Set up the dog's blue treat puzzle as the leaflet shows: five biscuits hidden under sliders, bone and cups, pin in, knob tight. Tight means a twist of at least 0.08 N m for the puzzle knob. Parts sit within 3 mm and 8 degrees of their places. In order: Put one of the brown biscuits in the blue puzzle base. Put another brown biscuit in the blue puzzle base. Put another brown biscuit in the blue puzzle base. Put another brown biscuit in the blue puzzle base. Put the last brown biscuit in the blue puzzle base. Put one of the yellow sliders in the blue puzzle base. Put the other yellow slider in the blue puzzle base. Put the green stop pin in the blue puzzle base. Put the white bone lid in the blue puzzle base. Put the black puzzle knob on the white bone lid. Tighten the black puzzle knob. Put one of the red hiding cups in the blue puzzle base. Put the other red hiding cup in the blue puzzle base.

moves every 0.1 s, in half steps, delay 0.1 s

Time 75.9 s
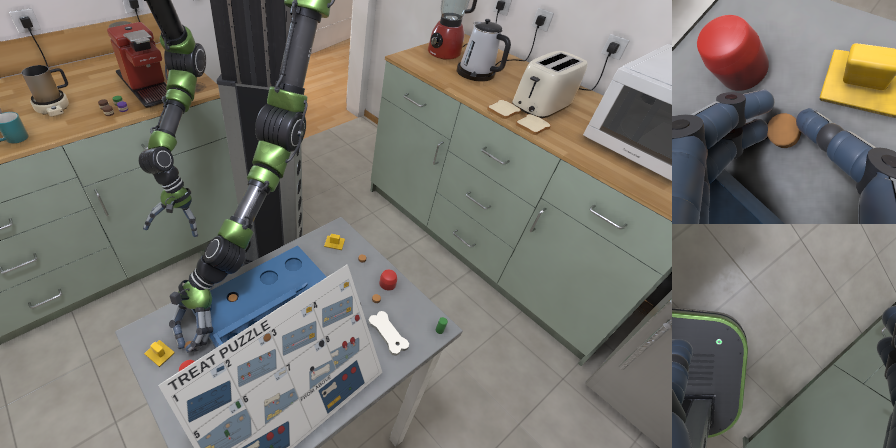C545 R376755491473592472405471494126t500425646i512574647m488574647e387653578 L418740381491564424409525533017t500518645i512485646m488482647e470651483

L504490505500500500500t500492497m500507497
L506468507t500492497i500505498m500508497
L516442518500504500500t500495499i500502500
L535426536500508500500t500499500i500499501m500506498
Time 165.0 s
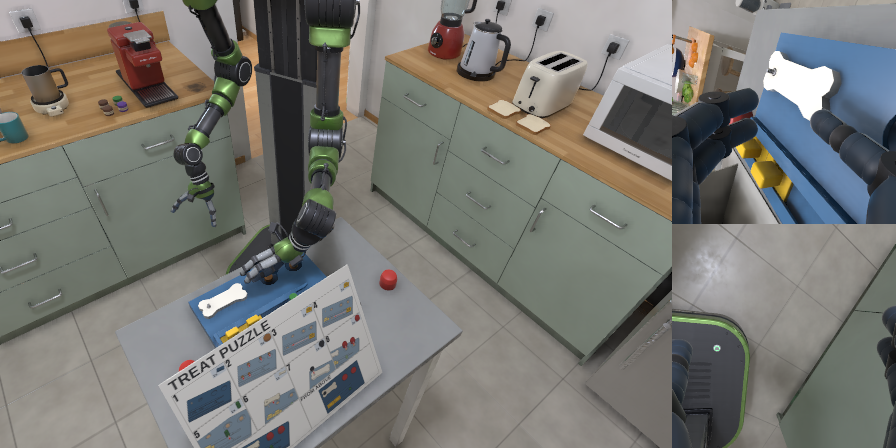C545 R381777529467592480407471520126t500425646i512574647m488574647e416676610 L455720419420549465529582548036t500527646i512474647m488474647e498683516

L560498498492542477500
L563498497491540476500
L565500496492540473500
L569498495492538471500
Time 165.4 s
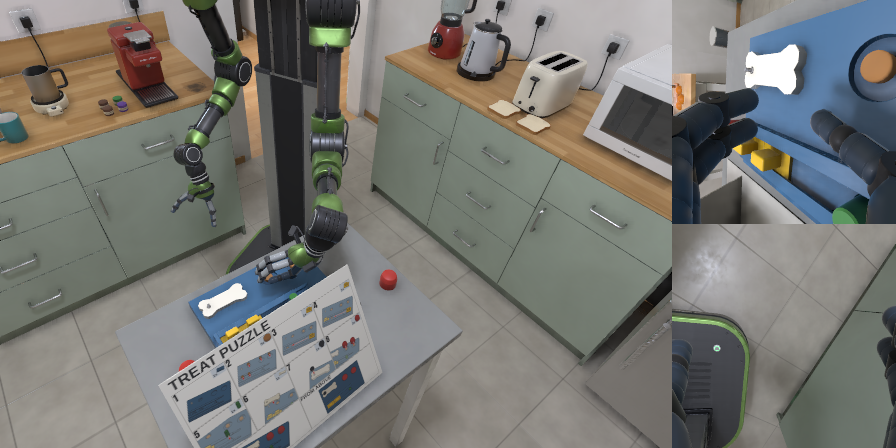C545 R381777529467592480407471520126t500425646i512574647m488574647e416676610 L467721419420558485552579532036t500527646i512474647m488474647e500681506

L571498495493536467500
L559498496494528473500
L537498498497518482500
hold
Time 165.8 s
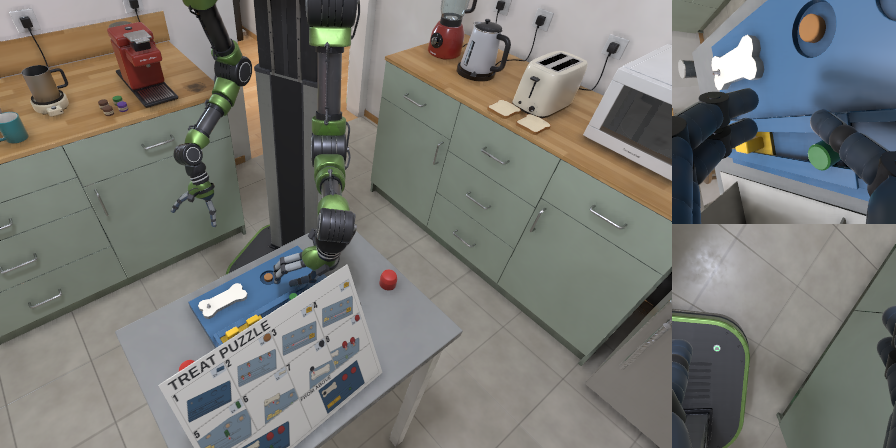C545 R381777529467592480407471520126t500425646i512574647m488574647e416676610 L478721418429571498569570517036t500527646i512474647m488474647e500680501

hold
hold
hold
hold
L524498497496510487500
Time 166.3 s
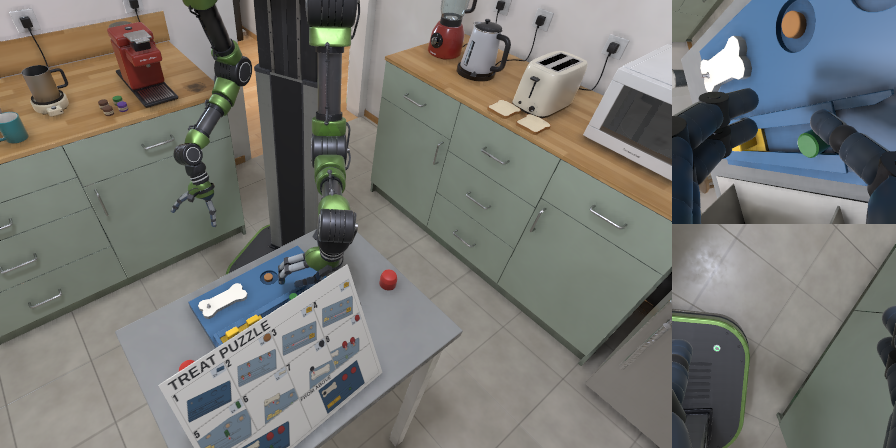C545 R381777529467592480407471520126t500425646i512574647m488574647e416676610 L479721418431572499571569516036t500527646i512474647m488474647e500680501

L548500495493520475500
L568500491490526465500
L573500492490528463500
L575500493489528461500
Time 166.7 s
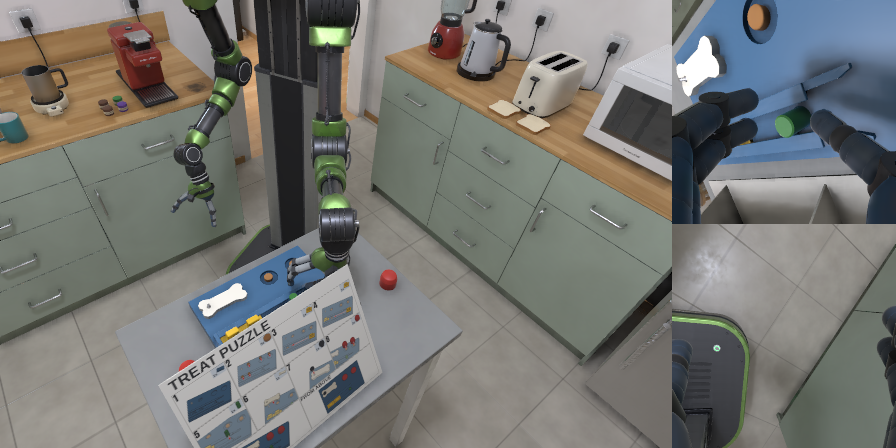C545 R381777529467592480407471520126t500425646i512574647m488574647e416676610 L487721416441581503581559505036t500527646i512474647m488474647e500679499

L575500493489528460500
L575500493489528460500
L573500494489528460500
L573502494489528461500
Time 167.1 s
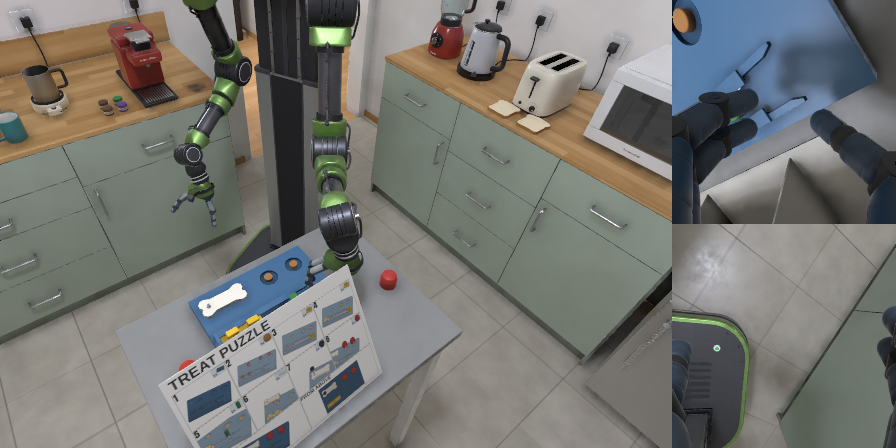C545 R381777529467592480407471520126t500425646i512574647m488574647e416676610 L500722415461592505591539487036t500527646i512474647m488474647e501679499

L573502494489528461500
L575502493489528460500
L573506494489526461500
L563524495490522465500
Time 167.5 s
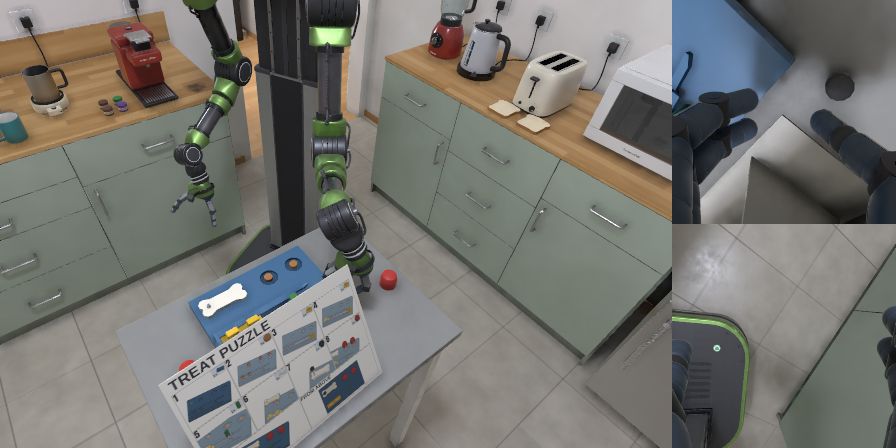C545 R381777529467592480407471520126t500425646i512574647m488574647e416676610 L513723413484599504594517470036t500527646i512474647m488474647e500680501

L549544499492518473500
L531558500495512481500
L516554500
L507538502
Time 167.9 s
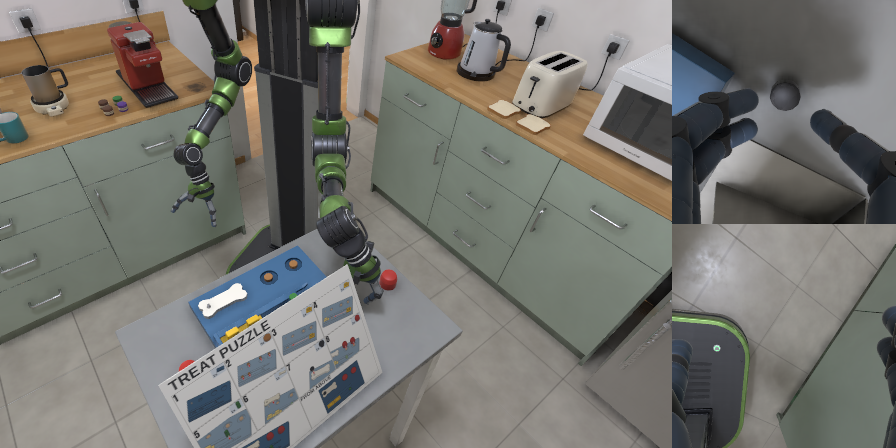C545 R381777529467592480407471520126t500425646i512574647m488574647e416676610 L522730412499600501592502461036t500527646i512474647m488474647e500681504

L503518503498502499500
hold
L499500502
hold
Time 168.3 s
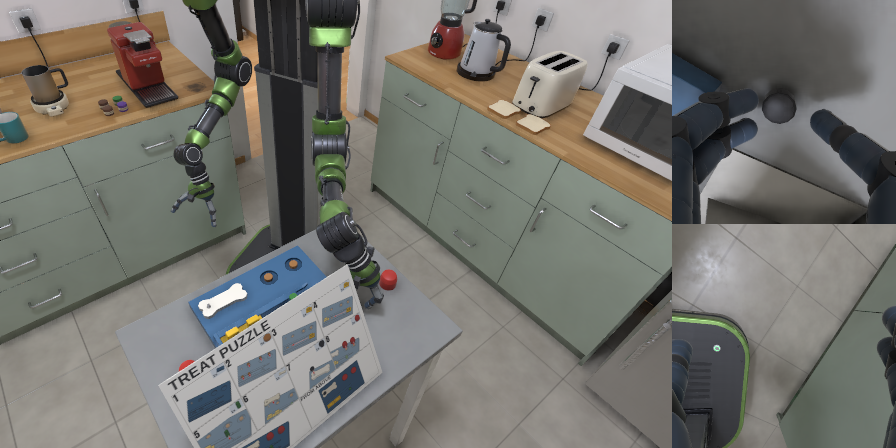C545 R381777529467592480407471520126t500425646i512574647m488574647e416676610 L522734412500600500591500459036t500527646i512474647m488474647e500681505

hold
hold
L498510501
L496520501
L497528503
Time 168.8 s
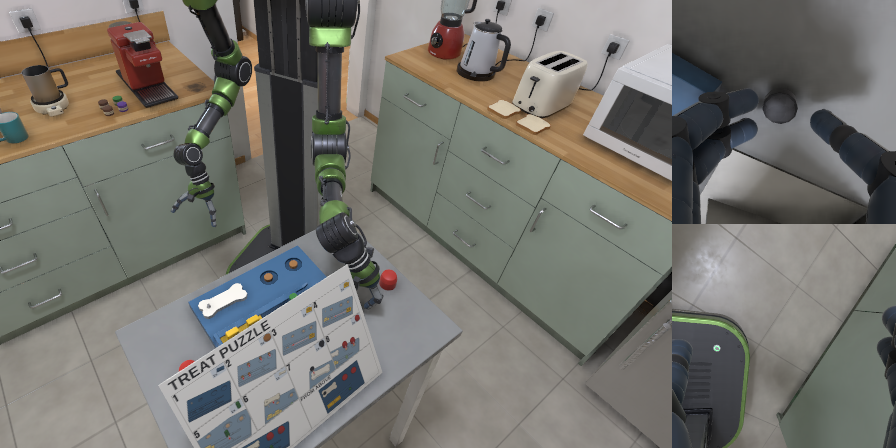C545 R381777529467592480407471520126t500425646i512574647m488574647e416676610 L522735412500600500591500459036t500527646i512474647m488474647e500681505

L499526502t500495500i500505500m500505500
L501520502t500492500i500507500m500507500
Lt500494499i500504499m500504499
Lt500497500i500503500m500503500
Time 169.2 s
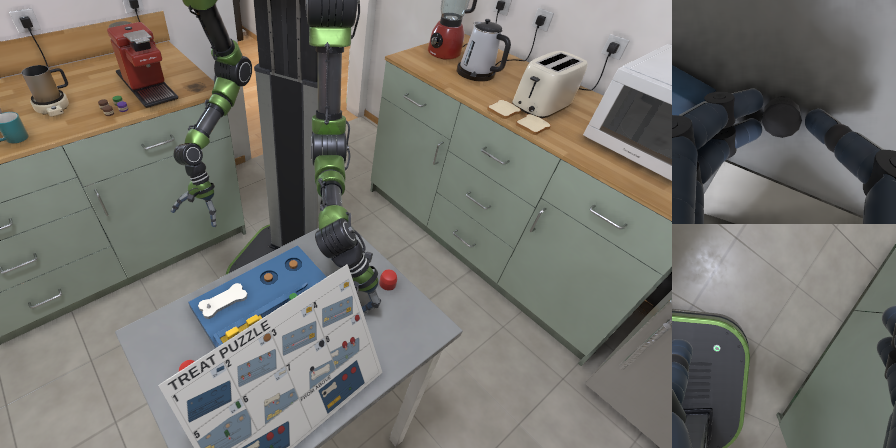C545 R381777529467592480407471520126t500425646i512574647m488574647e416676610 L522739412500600500591500459025t500521646i512479647m488479647e500681505

Lt500495500i500505500m500505500
Li500504500m500504500
Lt500499500i500501500m500501500
Lt500494497i500505498m500504498
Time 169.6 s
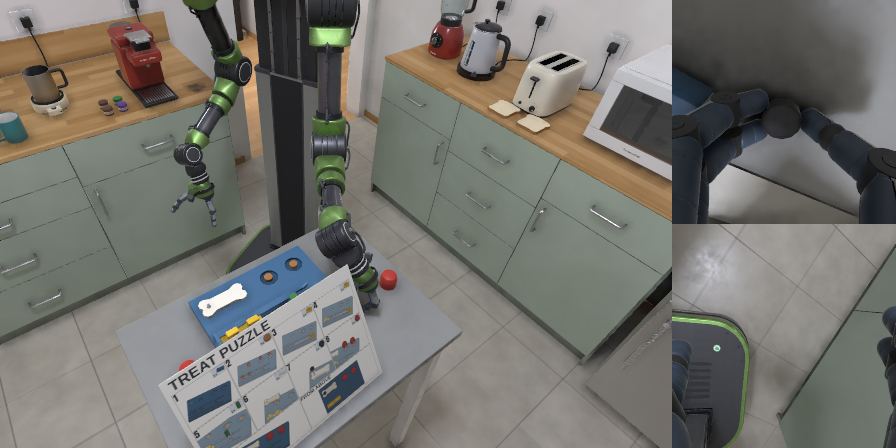C545 R381777529467592480407471520126t500425646i512574647m488574647e416676610 L522739412500600500591500459020t500519646i512481647m488482647e500681505

L499500502t500488494i500510496m500508496
L499484502t500484493i500513495m500511496
L499456502i500513495m500511496
L497420503i500514495m500512496
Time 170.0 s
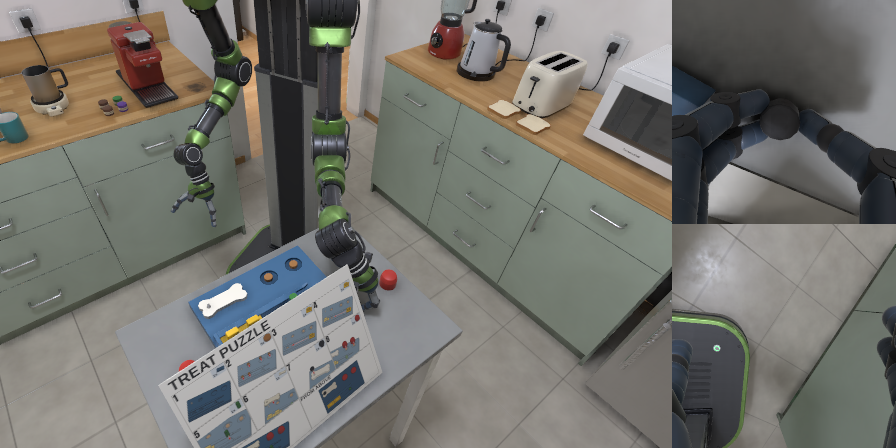C545 R381777529467592480407471520126t500425646i512574647m488574647e416676610 L522738412500600500591500459018t500517644i512482646m488483646e500681505

L488390501t500490496i500511496m500508497
L471380502m500508498
L449386502502502499500t500488496i500512496m500510497
L420406504502504499500t500486494i500514495m500511496
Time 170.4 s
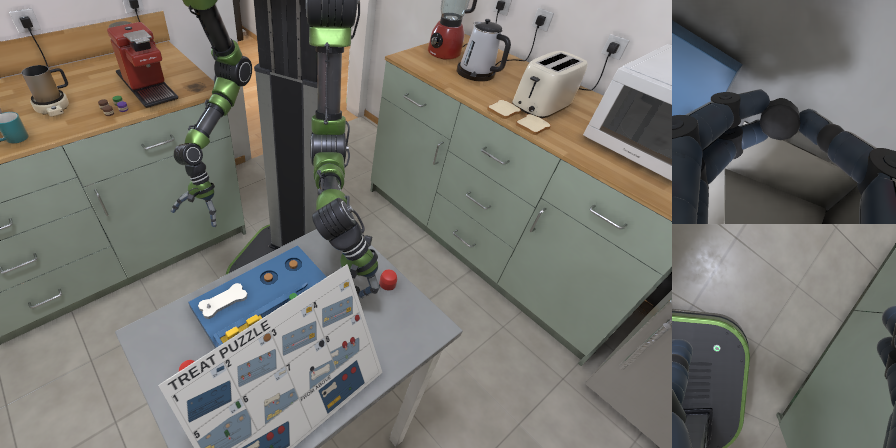C545 R381777529467592480407471520126t500425646i512574647m488574647e416676610 L519721412500600499591500459018t500517644i512482646m488483646e500681505

L393432505502506499500t500484493i500515494m500513495
L374456504502508499500
L366474503502508501500t500484494
L361486502502510501500
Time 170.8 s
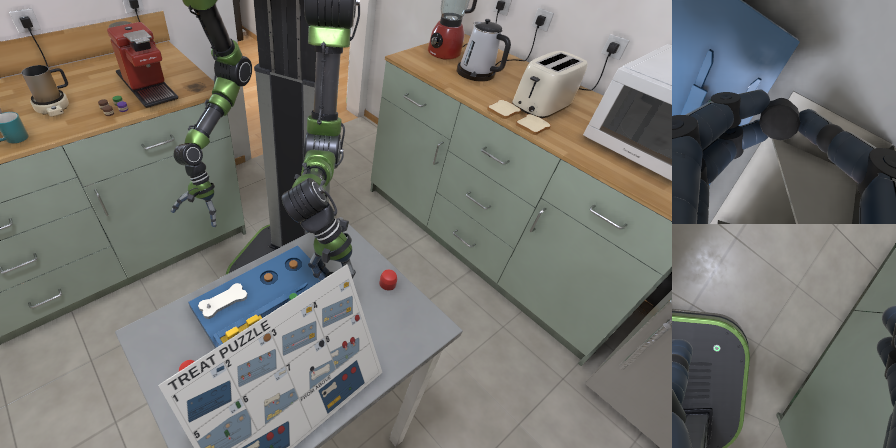C545 R381777529467592480407471520126t500425646i512574647m488574647e416676610 L501710412501600500590499456017t500517644i512482646m488483646e496680502

L360492498501512502500
L359492494501516502500t500486495i500514495m500511496
L359492492501518502500t500484494i500515495m500512496
L359490488500522500500t500490496i500511496m500508497
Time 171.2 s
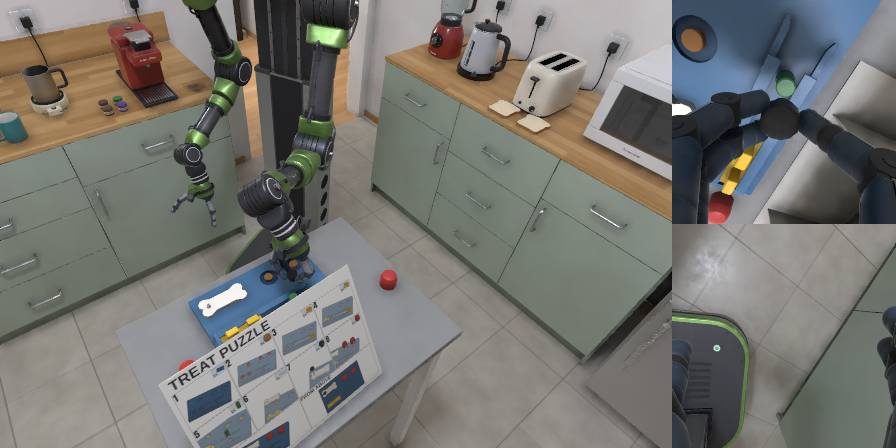C545 R381777529467592480407471520126t500425646i512574647m488574647e416676610 L478709412501600501586500449017t500517644i512482646m488483646e489679499

L360490483500524500500t500488496i500512496m500509497
L361490479499526502500t500490496i500511496m500508497
L363492478499526502500t500488496i500512496m500509497
L367502477499526502500t500489496
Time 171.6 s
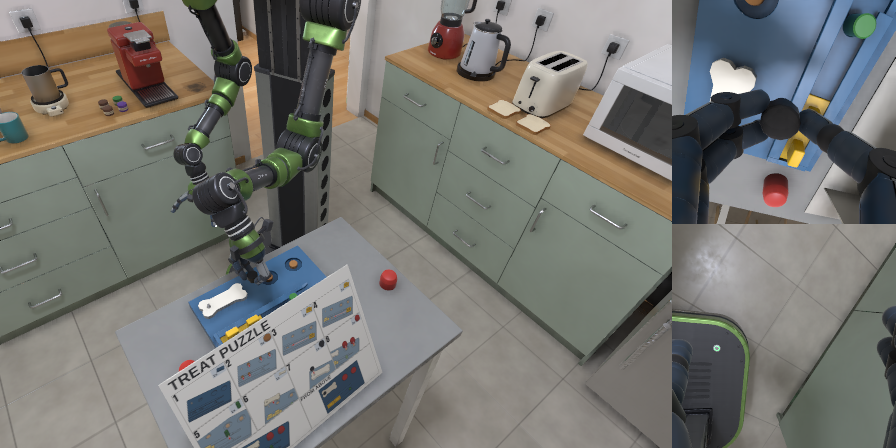C545 R381777529467592480407471520126t500425646i512574647m488574647e416676610 L454707409501600501578500438018t500517644i512482646m488483646e480675493

L374518479499526502500t500487495i500513495m500510497
L391542483499524502500t500485494i500514495m500511496
L418566488499518502500t500484493i500515494m500512495
L446578494
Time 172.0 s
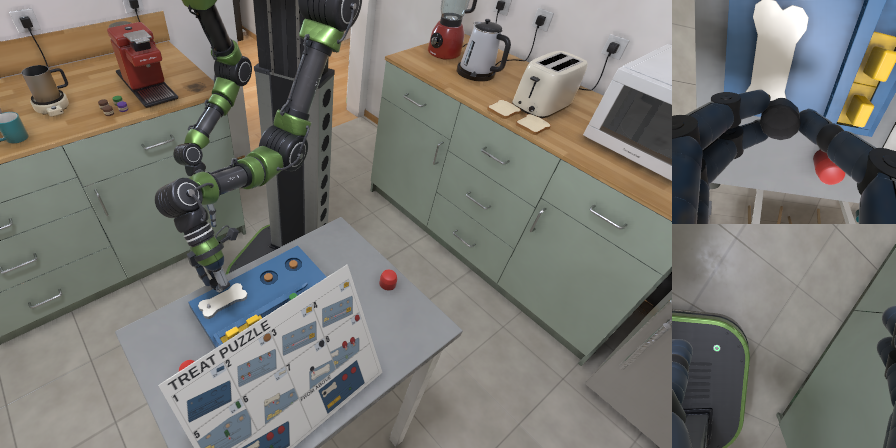C545 R381777529467592480407471520126t500425646i512574647m488574647e416676611 L433711405501600500569500427017t500517644i512482646m488483646e471670488

L472574497499506502500m500512496
L489556499
hold
L502512501t500487495i500513495m500510496
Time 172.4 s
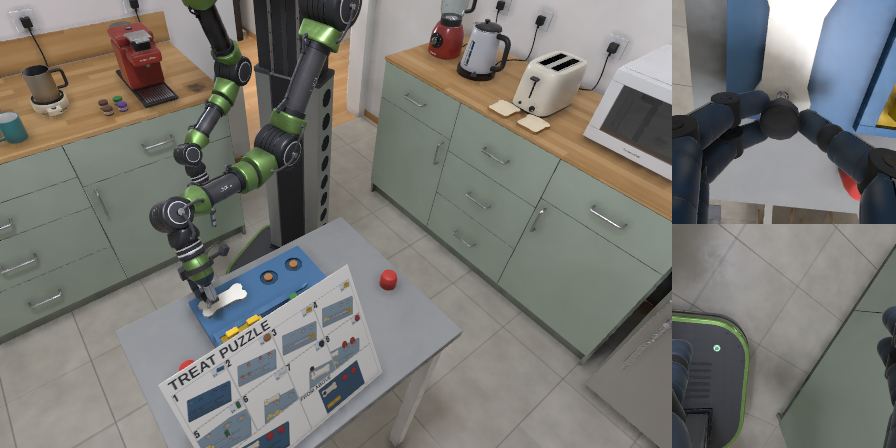C545 R381777529467592480407471520126t500425646i512574647m488574647e416676611 L428723404500600500566500425017t500517644i512482646m488483646e468668487

L502502501t500490497i500511496m500508497
hold
hold
L501506502
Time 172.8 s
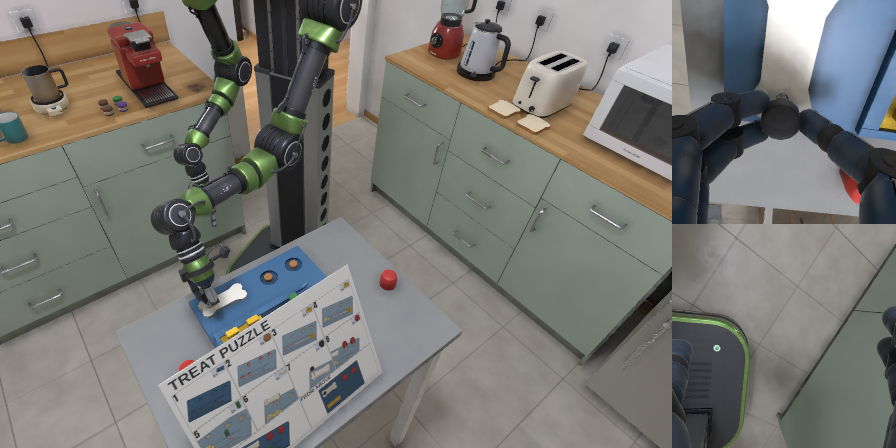C545 R381777530467592480407471520126t500425646i512574647m488574647e416676611 L428724404500600500566500425018t500517645i512482646m488483646e468668487

L502512501
L502516501
L502516501
L501512502
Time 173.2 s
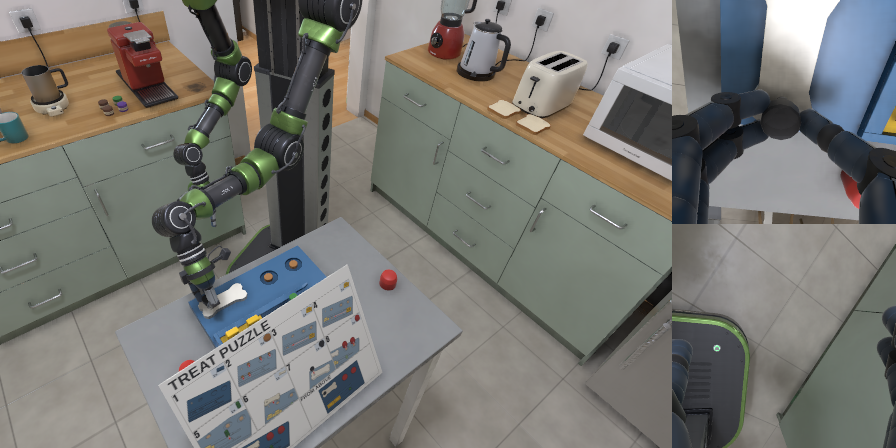C545 R381777529467592480407471520126t500425646i512574647m488574647e416676611 L428726404500600500566500425018t500517645i512482646m488483646e468668487

hold
hold
hold
L501498502500536500500
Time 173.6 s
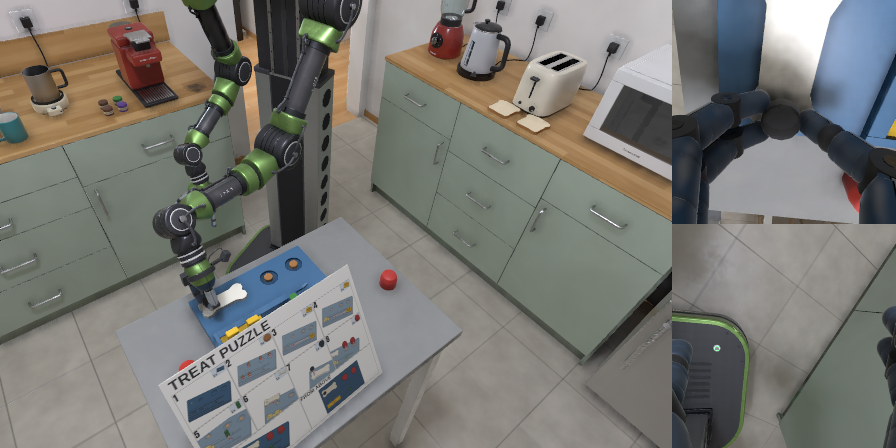C545 R381777529467592480407471520126t500425646i512574647m488574647e416676611 L428727404500600500566500425018t500518645i512482646m488484646e468668487

L501498502500574500500
L501498502500602500500
L501498502500610500500t500487495i500512496m500509497
L501498502498614501500t500485494i500513495m500510497
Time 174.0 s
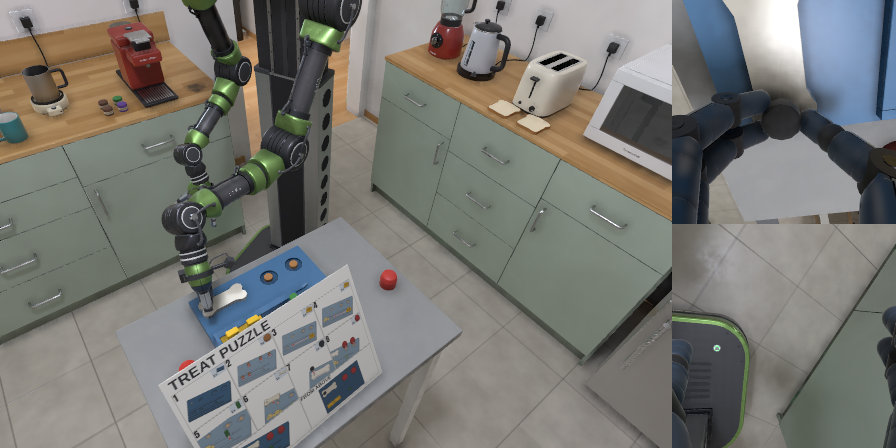C545 R381777529467592480407471520126t500425646i512574647m488574647e416676611 L427727404500600501531501405018t500518645i512482646m488484646e471671490

L502498501498608501500t500488495i500511496m500508497
L502498501496582501500t500496499i500503499m500503499
Lt500501500i500499500m500499500
L502500501499482502500t500502500i500498500m500498500
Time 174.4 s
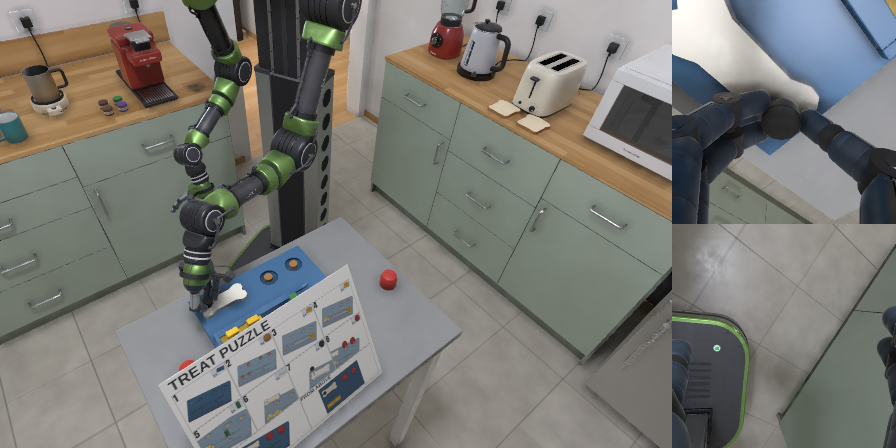C545 R381777529467592480407471520126t500425646i512574647m488574647e416676611 L427727404500600500475500403018t500518645i512482646m488483646e477675494

L502500501501424502500t500503500i500497500m500497500
L501500502502386501500
L500498500500370500500
L500496500499366498500
